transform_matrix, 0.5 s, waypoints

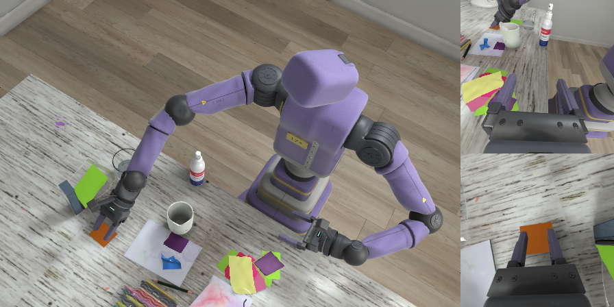R 558 -356 16, 74 -10 -67, -14 -99 0, 33. L 295 73 113, 3 -96 -26, -100 -3 0, 68. Camera 830 105 1214, -49 -22 -85, -53 84 9
right matrix: 0.660 -0.140 0.738 0.558 -0.093 -0.990 -0.104 -0.356 0.745 0.000 -0.667 0.016; gripper: 0.033
left matrix: 0.008 -0.999 0.033 0.295 -0.260 -0.034 -0.965 0.073 0.966 -0.001 -0.260 0.113; gripper: 0.068

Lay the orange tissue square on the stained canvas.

right matrix: 0.659 -0.141 0.739 0.558 -0.092 -0.990 -0.106 -0.356 0.746 0.002 -0.666 0.012; gripper: 0.023
left matrix: 0.005 -0.999 0.033 0.294 -0.260 -0.033 -0.965 0.074 0.966 -0.004 -0.260 0.113
